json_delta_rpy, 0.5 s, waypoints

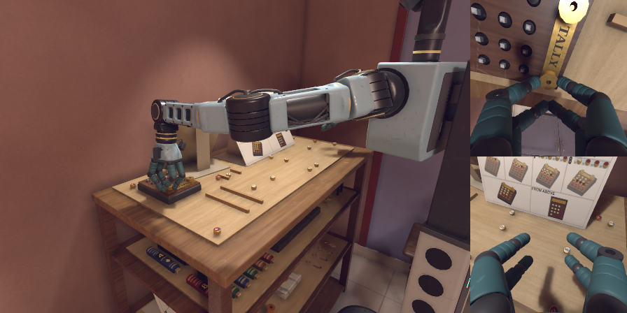R 481 -192 150, 65 46 -61, 58 -82 0, 48, tips 19 -32 131, 19 32 131, -19 32 131, -19 -31 131. L 462 570 66, -6 12 -99, -88 -47 0, 19, tips 19 18 130, 19 -18 131, -19 -6 127, -19 5 127. Base. Camera -259 856 418, 75 -57 -33, -60 -80 0

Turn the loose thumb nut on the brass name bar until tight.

{"right": {"position": {"x": 0.1, "y": 0.0, "z": 0.0}, "thumb": {"thumb_x": 0.0, "thumb_y": -0.1, "thumb_z": 0.0}, "index": {"index_x": 0.0, "index_y": 0.1, "index_z": -0.1}, "middle": {"middle_x": 0.0, "middle_y": 0.1, "middle_z": -0.1}, "ring": {"ring_x": 0.0, "ring_y": -0.9, "ring_z": 0.0}}, "left": {"position": {"x": 2.1, "y": 1.1, "z": 0.1}, "rotation": {"roll": -0.1, "pitch": 0.0, "yaw": -5.9}, "grip": 0.04, "thumb": {"thumb_x": 0.0, "thumb_y": -8.0, "thumb_z": -3.0}, "index": {"index_x": 0.0, "index_y": 14.0, "index_z": -5.0}, "middle": {"middle_x": 0.0, "middle_y": 6.0, "middle_z": -3.0}, "ring": {"ring_x": 0.0, "ring_y": -6.0, "ring_z": -3.0}}, "base": {"forward": 0.0, "left": -0.1, "turn_left": 0.0}}
